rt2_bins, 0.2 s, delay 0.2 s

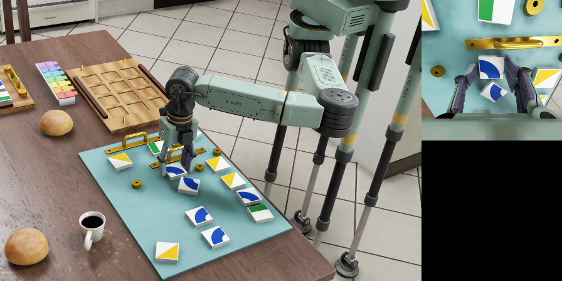R 682 53 32, 0 0 -100, -100 6 0, 60. Base. Camera 1369 1023 986, -51 -63 -59, -82 57 11

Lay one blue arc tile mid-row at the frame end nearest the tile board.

0 128 128 128 128 128 128 160 128 128 128
